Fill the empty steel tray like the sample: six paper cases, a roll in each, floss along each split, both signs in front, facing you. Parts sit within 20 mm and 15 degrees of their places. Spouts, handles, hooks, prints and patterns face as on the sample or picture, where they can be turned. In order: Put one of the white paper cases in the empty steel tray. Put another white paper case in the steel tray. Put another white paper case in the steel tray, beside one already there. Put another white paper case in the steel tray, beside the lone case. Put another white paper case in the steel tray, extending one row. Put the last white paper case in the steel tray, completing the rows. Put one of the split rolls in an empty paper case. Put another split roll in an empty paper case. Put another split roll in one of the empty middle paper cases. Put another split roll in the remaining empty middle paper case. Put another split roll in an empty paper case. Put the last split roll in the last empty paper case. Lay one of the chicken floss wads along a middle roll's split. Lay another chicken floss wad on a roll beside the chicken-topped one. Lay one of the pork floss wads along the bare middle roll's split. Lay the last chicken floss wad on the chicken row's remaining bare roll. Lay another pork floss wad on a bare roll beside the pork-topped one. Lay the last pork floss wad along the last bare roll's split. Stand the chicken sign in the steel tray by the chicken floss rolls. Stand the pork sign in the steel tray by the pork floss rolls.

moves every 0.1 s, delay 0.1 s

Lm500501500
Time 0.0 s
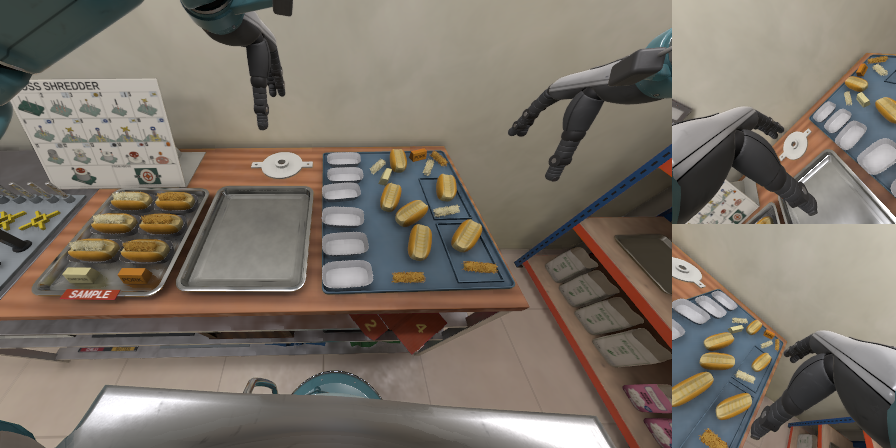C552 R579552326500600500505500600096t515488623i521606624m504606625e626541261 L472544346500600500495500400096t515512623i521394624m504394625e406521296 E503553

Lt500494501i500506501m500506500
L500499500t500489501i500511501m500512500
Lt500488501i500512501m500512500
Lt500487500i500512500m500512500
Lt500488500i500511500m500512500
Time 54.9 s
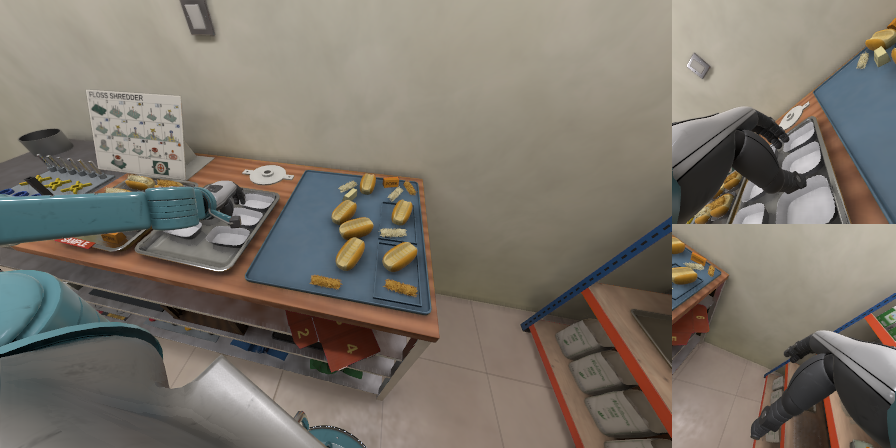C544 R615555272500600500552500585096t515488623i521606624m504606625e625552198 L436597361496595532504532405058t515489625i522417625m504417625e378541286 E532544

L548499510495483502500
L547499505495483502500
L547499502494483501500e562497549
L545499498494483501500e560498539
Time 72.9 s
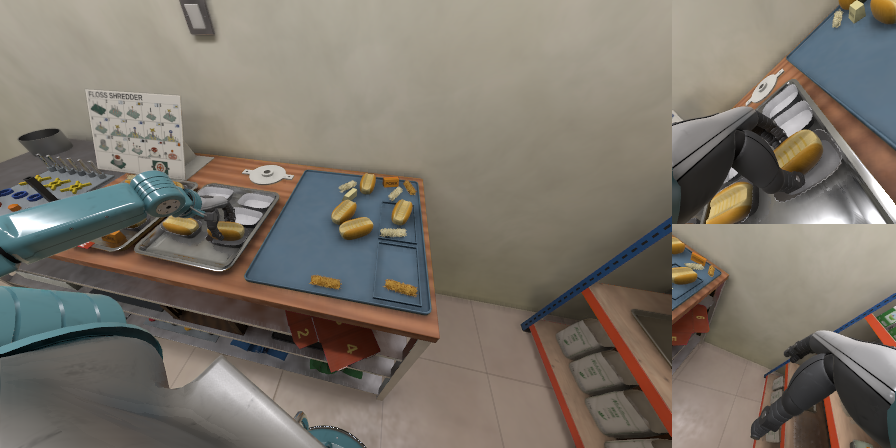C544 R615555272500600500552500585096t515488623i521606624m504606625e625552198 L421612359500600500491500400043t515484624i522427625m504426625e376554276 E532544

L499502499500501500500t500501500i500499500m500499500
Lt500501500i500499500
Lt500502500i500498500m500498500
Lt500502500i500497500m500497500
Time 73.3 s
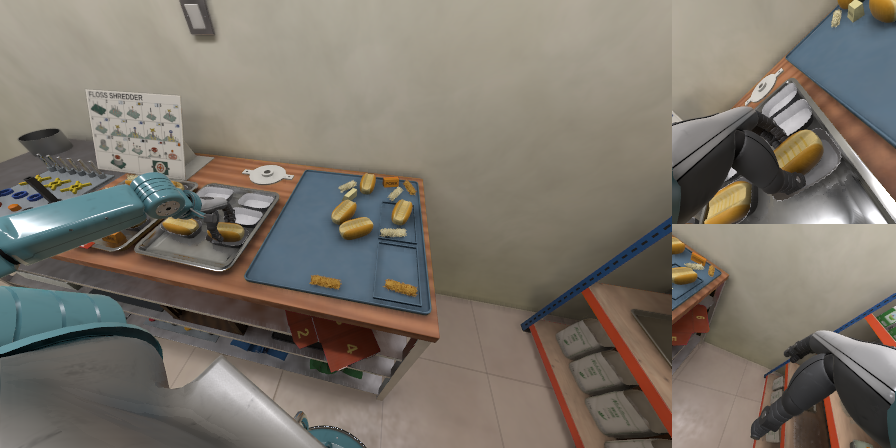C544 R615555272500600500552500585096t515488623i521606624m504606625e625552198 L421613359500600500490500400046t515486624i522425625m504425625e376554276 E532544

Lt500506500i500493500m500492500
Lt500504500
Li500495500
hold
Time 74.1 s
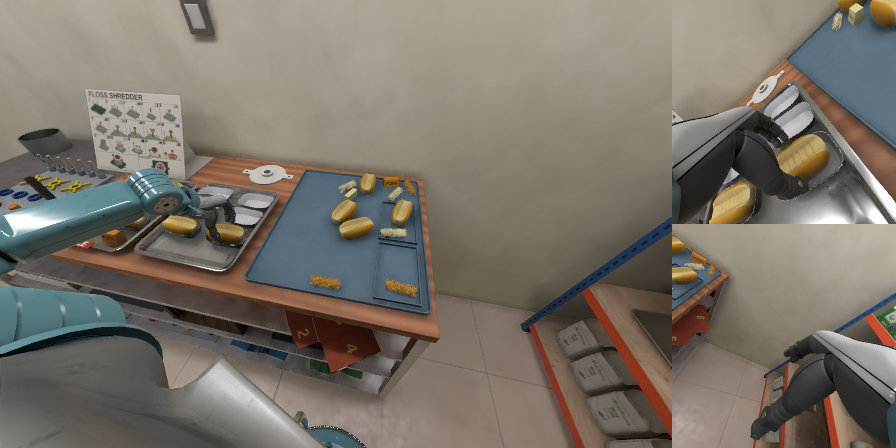C544 R615555272500600500552500585096t515488623i521606624m504606625e625552198 L421609359500600500490500400062t515493624i521416625m504416625e376554276 E532544

L531464501500495500500i500497500m500497500
L545474502500493500500
L553487501499492500500
L556496501500491500500
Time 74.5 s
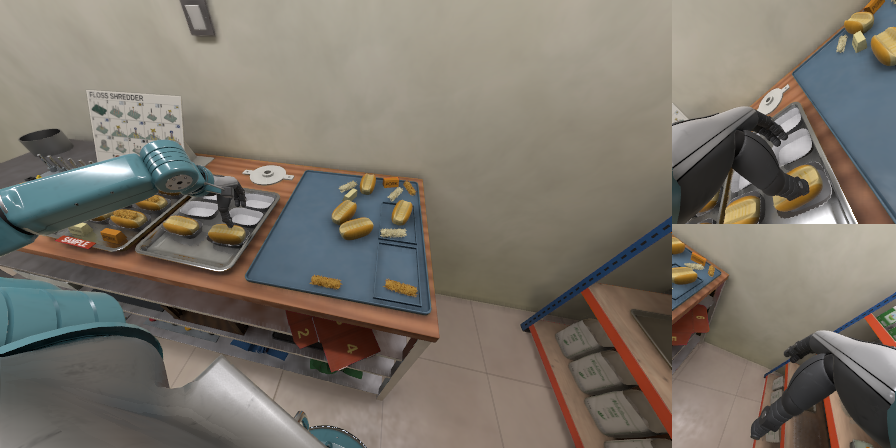C544 R615555272500600500552500585096t515488623i521606624m504606625e625552198 L435597360500600500498500400066t515494624i521413625m504413625e378551285 E532544

L557499501500491500500
L558501501500491499500
L558501501500491499500
L558500501500491500500
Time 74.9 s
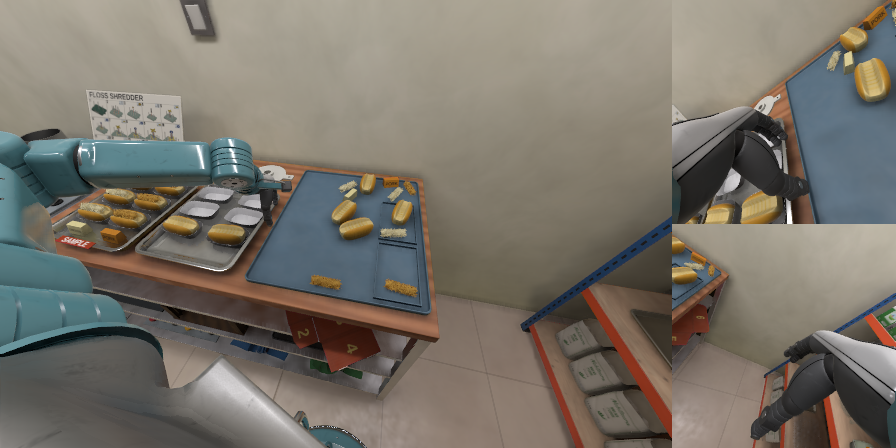C544 R615555272500600500552500585096t515488623i521606624m504606625e625552198 L459597360500600500511500401067t515494624i521413625m504413625e391537307 E532544

L558499501500491500500
L558499501500491499500
L558500501500491499500
L557503501500491499500
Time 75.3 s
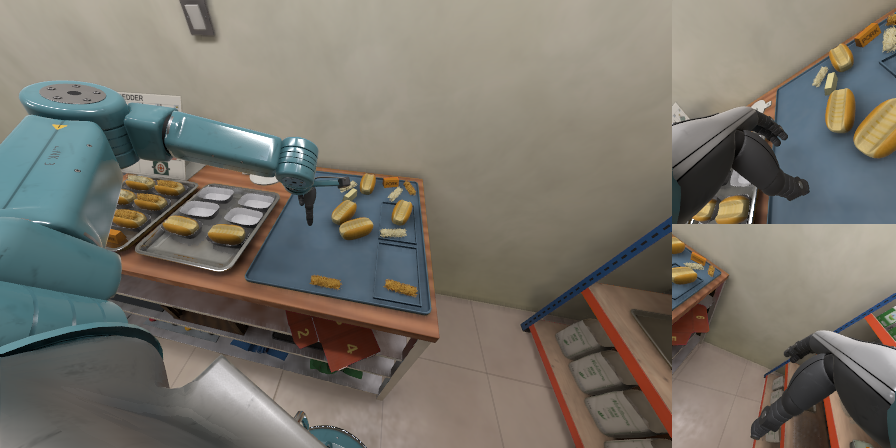C544 R615555272500600500552500585096t515488623i521606624m504606625e625552198 L483597361500600500525500403067t515494624i521413625m504413625e416529324 E532544

L555506501500492500500e564498514
L547510501500493500500e556501508
L538513501501494500500
L522510500
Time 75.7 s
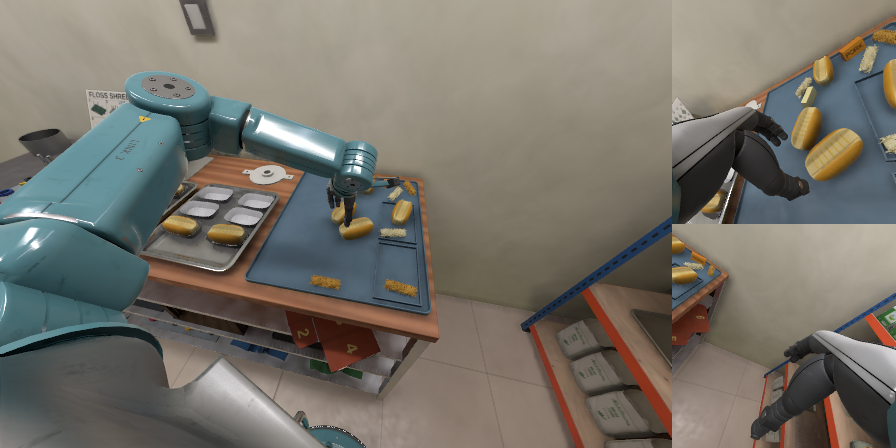C544 R615555272500600500552500585096t515488623i521606624m504606625e625552198 L506601362500600500537500407067t515494624i521413625m504413625e447529331 E532544

hold
hold
hold
hold
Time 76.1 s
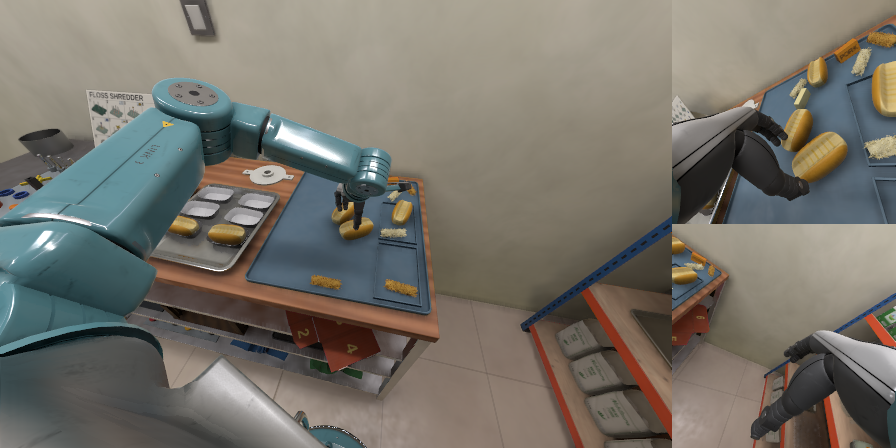C544 R615555272500600500552500585096t515488623i521606624m504606625e625552198 L509602361500600500538500407067t515494624i521413625m504413625e449530331 E532544

L509505504
L516511507
L515520506
L509525504t500497500i500503500m500503500
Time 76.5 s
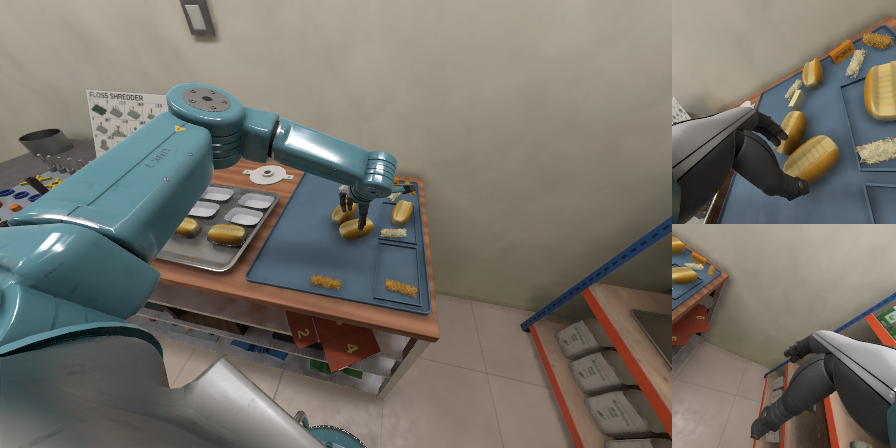C544 R615556272500600500552500585096t515488623i521606624m504606625e625552198 L513605363500600500537500407067t515494624i521413625m504413625e452532331 E532544

L503525502t500495500i500505500m500505500
L501520500t500495500m500505500
L500511500t500495500i500505500m500505500
Lt500496500i500505500m500505500
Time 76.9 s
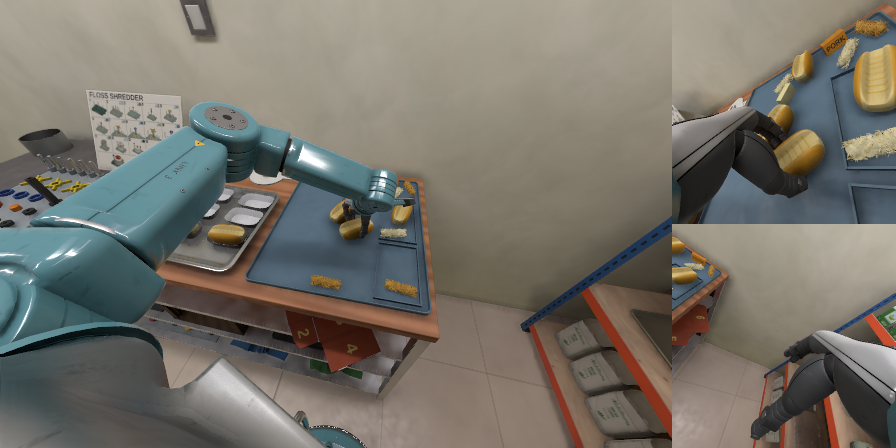C544 R615555272500600500552500585096t515488623i521606624m504606625e625552198 L514614364500600500537500407057t515490624i521417625m504417625e456538331 E532544

Lt500496500i500505500m500505500
Lt500496500i500505500m500505500
L500500500t499500500i500501500m500501500
Lt500496500i500502500
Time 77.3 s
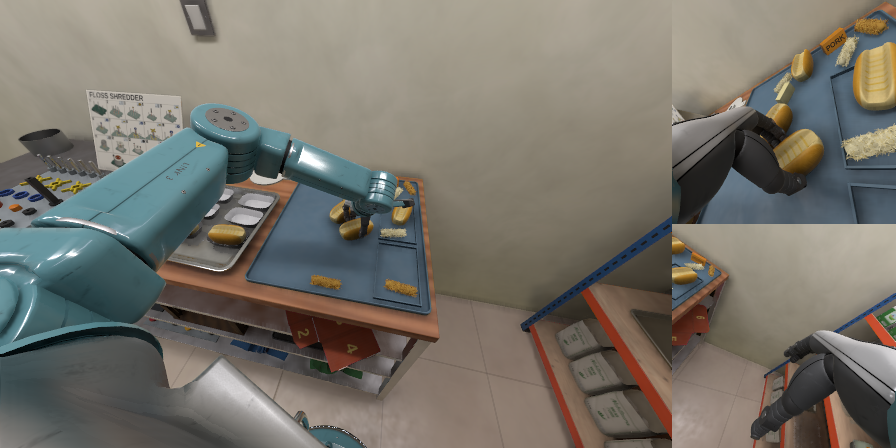C544 R615555272500600500552500585096t515488623i521606624m504606625e625552198 L514614364500600500537500407050t515487625i521422626m504422626e456538331 E532544

Lt500494500
L500492500t501493499i500503499m500502499e499492500
L499478500i500504499m500503499e496484500
L493465501500501500500m500504499e486479500
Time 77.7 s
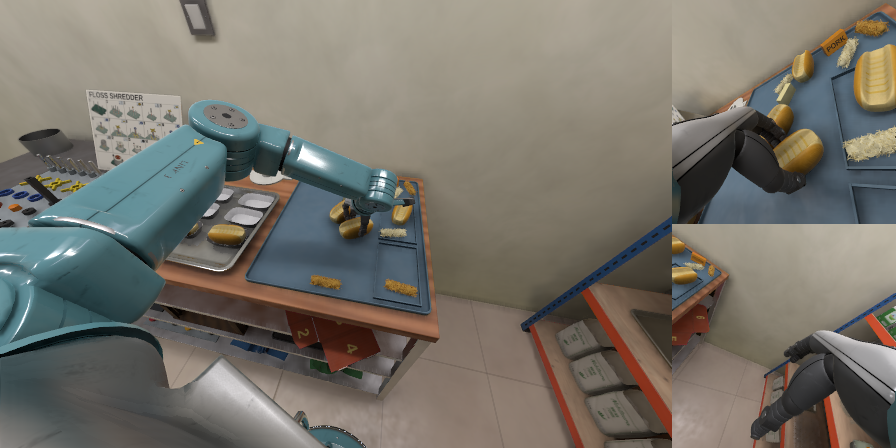C544 R615555272500600500552500585096t515488623i521606624m504606625e625552198 L514610364500600500537500407048t515485624i521422625m504422625e456535331 E532544

L483458503499502500500i500504500m500503500e473476499
L470460506499504500500t500495500
L459469508500505500500
L451481509500506500500
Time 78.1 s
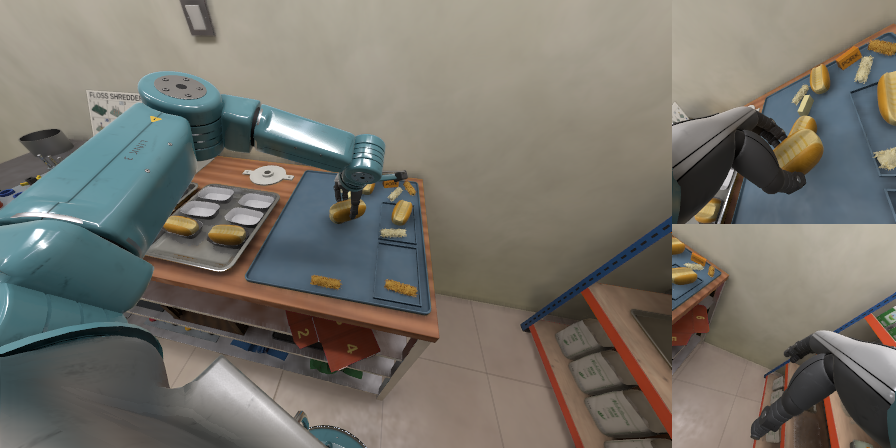C544 R615556272500600500552500585096t515488623i521606624m504606625e625552198 L505596366500600500533500406047t516485624i521423625m504423625e446528331 E532544

L448490509500507500500
L446496509500507501500e446502486
L446499510500507501500e446503481
L446500510499506500500
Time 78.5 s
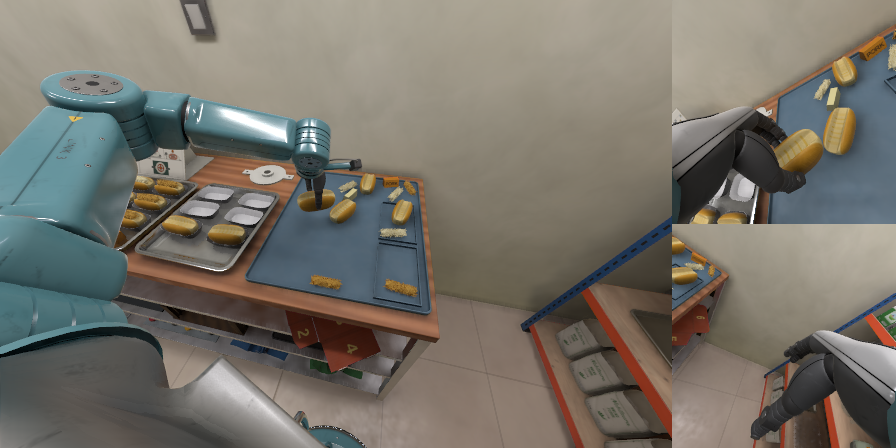C544 R615555272500600500552500585096t515488623i521606624m504606625e625552198 L480592370500600500523500403046t515485624i521424625m504424625e417527324 E532544

L446500510499506500500t500494500i500504500m500503500
L445501509500506500500
L446500510500507500500
L446500510500507500500
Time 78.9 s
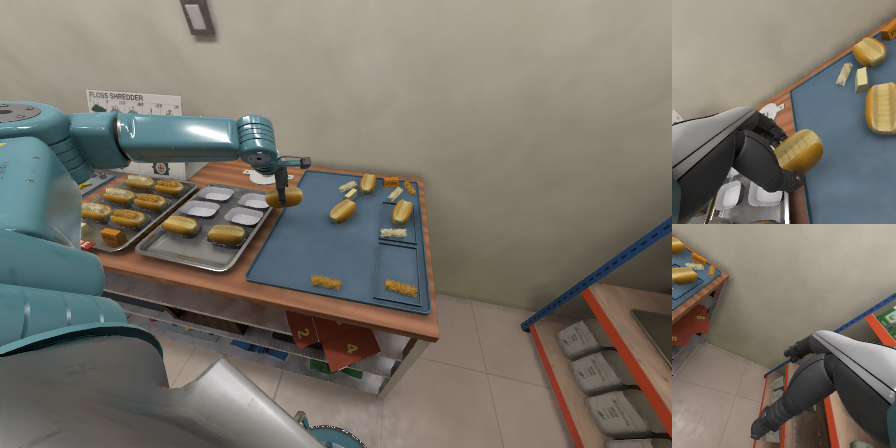C544 R615555272500600500552500585096t515488623i521606624m504606625e625552198 L457592374501600499513499401045t515484625i521424626m504424626e397534312 E532544

L446500510500507501500
L446500510500507501500
L446500510500506500500
L445500510500506500500
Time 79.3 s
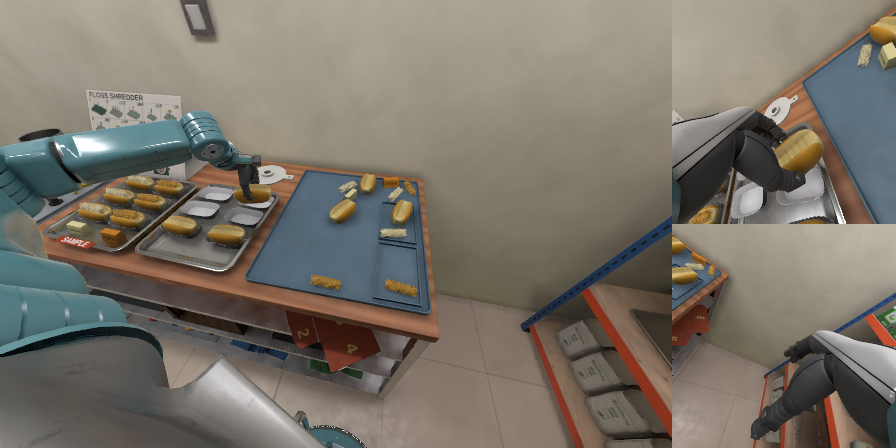C544 R615555272500600500552500585096t515488623i521606624m504606625e625552198 L437592378500600499505499400044t516484625i521425626m504425626e387539303 E532544

L445500510501507501500e487514477
L446501510501507501500e490514481
L447504509500507500500e493511486
L447509509500507500500e496508492
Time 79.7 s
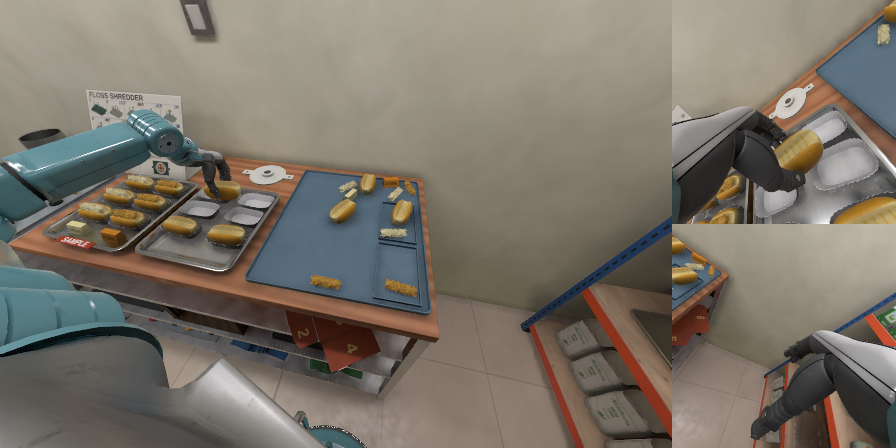C544 R615555272500600500552500585096t515488623i521606624m504606625e625552198 L414593382500600500495500400044t515484625i521425626m504425626e381545293 E532544

L449514509500506501500
L455517508500506501500
L463518507500505501500
L474514505501503501500
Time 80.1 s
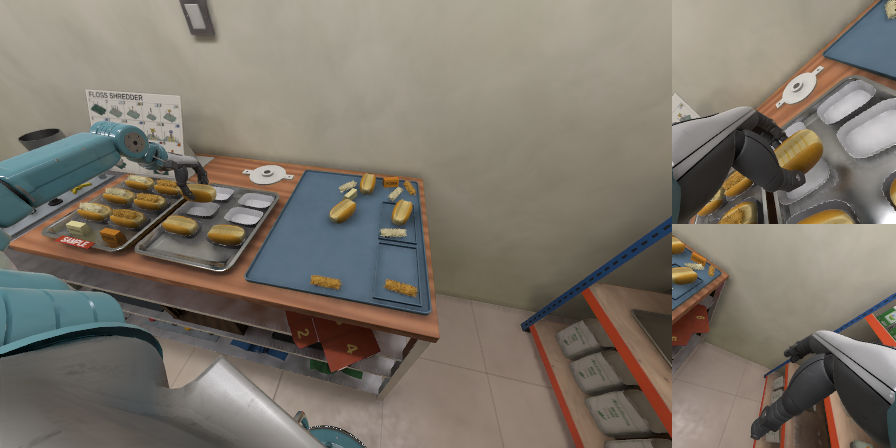C544 R615555272500600500552500585096t515488623i521606624m504606625e625552198 L394598385500600499486499401044t515484625i521425626m504425626e380547290 E532544

hold
L498501500
hold
L500500500
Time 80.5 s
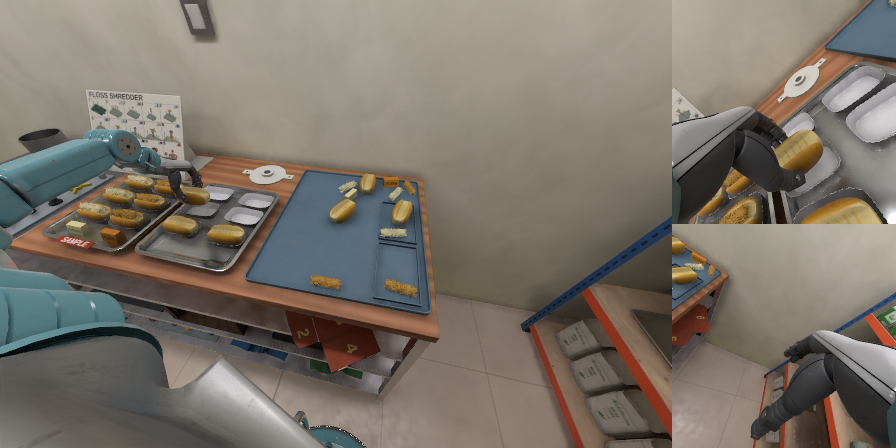C544 R615555272500600500552500585096t515488623i521606624m504606625e625552198 L389601386500600500485500401044t515484625i521425626m504425626e380547291 E532544

hold
hold
L501512502499504500500
L502524504499506500500
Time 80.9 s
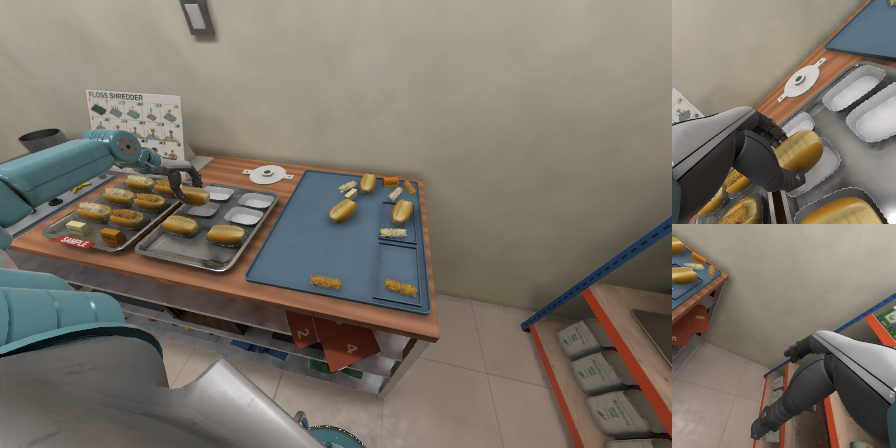C544 R615555272500600500552500585096t515488623i521606624m504606625e625552198 L389603386500600500483500402044t515484625i521425626m504425626e381546292 E532544

L501528504500504500500
L500524501e503495507
L499515493500493500500e497497496
L498505488500487500500
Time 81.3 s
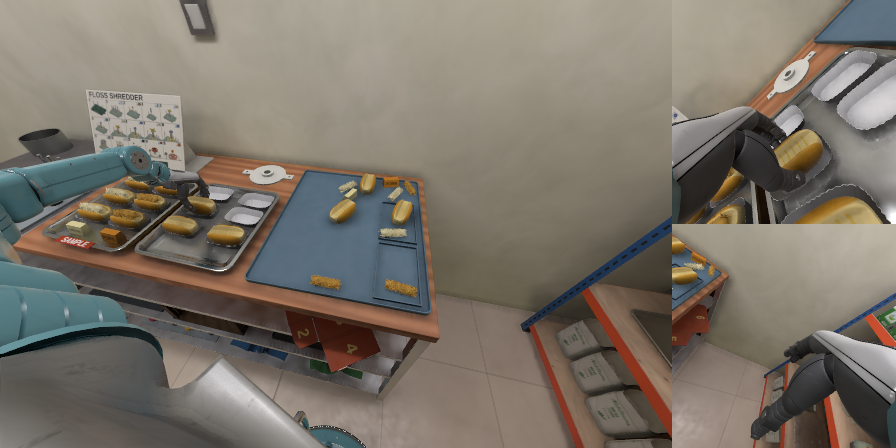C544 R615555272500600500552500585096t515488623i521606624m504606625e625552198 L390612387500600499480499402044t515484625i521425626m504425626e382545295 E532544

L499501491500490500500
L500502497t500496499i500502499
L501503501500500500500t500499500i500501500m500501500
Lt500501500i500499500m500499500
